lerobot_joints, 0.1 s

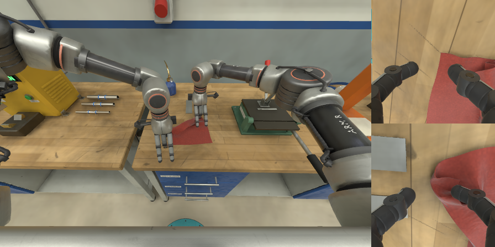R joints 93 14 -104 61 -81 80 37, 643 -68 37, 0 0 -100, -99 -14 0, 39, tips 0 -29 145, 23 100 132, 0 28 146, -23 100 132. L joints 117 22 -125 109 -71 61 82, 438 88 72, 0 0 -100, 99 14 0, 33, tips 0 26 145, 23 -98 133, 0 -24 146, -23 -102 130. Torso joints 672. Base. Head 0 48. Camera 129 0 521, 67 0 -74, 0 -100 0
{"right_j1.pos": 93.2, "right_j2.pos": 14.4, "right_j3.pos": -104.0, "right_j4.pos": 61.1, "right_j5.pos": -80.9, "right_j6.pos": 79.9, "right_j7.pos": 37.2, "right_grip.pos": 31, "right_thumb_x.pos": 0.0, "right_thumb_y.pos": -29.3, "right_thumb_z.pos": 144.8, "right_index_x.pos": 23.0, "right_index_y.pos": 99.7, "right_index_z.pos": 131.6, "right_middle_x.pos": 0.0, "right_middle_y.pos": 27.8, "right_middle_z.pos": 146.0, "right_ring_x.pos": -23.0, "right_ring_y.pos": 99.7, "right_ring_z.pos": 131.6, "left_j1.pos": 117.4, "left_j2.pos": 22.5, "left_j3.pos": -125.0, "left_j4.pos": 109.5, "left_j5.pos": -71.3, "left_j6.pos": 61.1, "left_j7.pos": 82.4, "left_grip.pos": 26, "left_thumb_x.pos": 0.0, "left_thumb_y.pos": 26.0, "left_thumb_z.pos": 144.6, "left_index_x.pos": 23.0, "left_index_y.pos": -98.1, "left_index_z.pos": 133.1, "left_middle_x.pos": 0.0, "left_middle_y.pos": -24.2, "left_middle_z.pos": 146.4, "left_ring_x.pos": -23.0, "left_ring_y.pos": -101.7, "left_ring_z.pos": 129.8, "t1.pos": 672.5, "forward.pos": 0.0, "left.pos": 0.0, "turn_left.pos": 0.0, "pan.pos": 0.0, "tilt.pos": 48.1}

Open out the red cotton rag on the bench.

{"right_j1.pos": 93.8, "right_j2.pos": 14.5, "right_j3.pos": -103.8, "right_j4.pos": 61.2, "right_j5.pos": -80.7, "right_j6.pos": 80.4, "right_j7.pos": 37.2, "right_grip.pos": 31, "right_thumb_x.pos": 0.0, "right_thumb_y.pos": -30.0, "right_thumb_z.pos": 144.8, "right_index_x.pos": 23.0, "right_index_y.pos": 102.4, "right_index_z.pos": 129.1, "right_middle_x.pos": 0.0, "right_middle_y.pos": 28.0, "right_middle_z.pos": 146.1, "right_ring_x.pos": -23.0, "right_ring_y.pos": 102.4, "right_ring_z.pos": 129.1, "left_j1.pos": 117.2, "left_j2.pos": 22.4, "left_j3.pos": -125.0, "left_j4.pos": 109.2, "left_j5.pos": -71.3, "left_j6.pos": 61.1, "left_j7.pos": 81.8, "left_grip.pos": 28, "left_thumb_x.pos": 0.0, "left_thumb_y.pos": 27.1, "left_thumb_z.pos": 145.1, "left_index_x.pos": 23.0, "left_index_y.pos": -102.5, "left_index_z.pos": 128.8, "left_middle_x.pos": 0.0, "left_middle_y.pos": -26.1, "left_middle_z.pos": 146.8, "left_ring_x.pos": -23.0, "left_ring_y.pos": -102.4, "left_ring_z.pos": 129.1, "t1.pos": 672.5, "forward.pos": -0.1, "left.pos": -0.2, "turn_left.pos": 0.0, "pan.pos": 0.0, "tilt.pos": 48.1}
